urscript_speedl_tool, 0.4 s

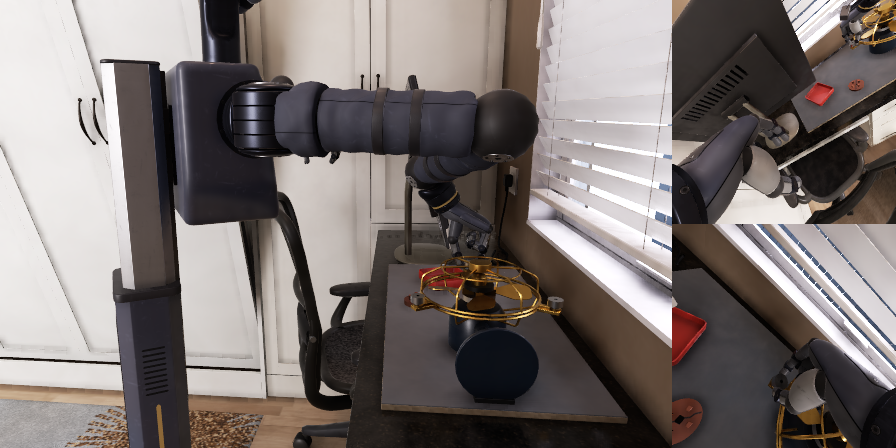R 274 311 958, 0 100 1, 100 0 3, 9, tips 15 30 124, 15 63 124, 6 45 62, -10 43 56, -22 42 51. L -49 128 1359, 0 100 0, -100 0 8, 56, tips 15 -11 125, 24 -82 125, 6 -82 125, -10 -40 66, -22 -39 59. Base. Camera 454, 0 23 97, 100 2 0

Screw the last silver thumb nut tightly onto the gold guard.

speedl(in_tool([0.000, -0.003, 0.001, 0.00, 0.00, 1.99]), a=5) # right
rq_move(255) # right
set_thumb([0.000, 0.000, 0.000]) # right
set_index([0.000, 0.000, 0.000]) # right
set_middle([0.000, 0.000, 0.000]) # right
set_ring([0.000, 0.000, 0.000]) # right
set_little([0.000, 0.000, 0.000]) # right
speedl(in_tool([0.000, 0.000, 0.000, 0.00, 0.00, 0.00]), a=5) # left
rq_move(105) # left
set_thumb([0.000, 0.000, 0.000]) # left
set_index([0.000, 0.000, 0.000]) # left
set_middle([0.000, 0.000, 0.000]) # left
set_ring([0.000, 0.000, 0.000]) # left
set_little([0.000, 0.000, 0.000]) # left
set_base([0.000, 0.000, 0.000])
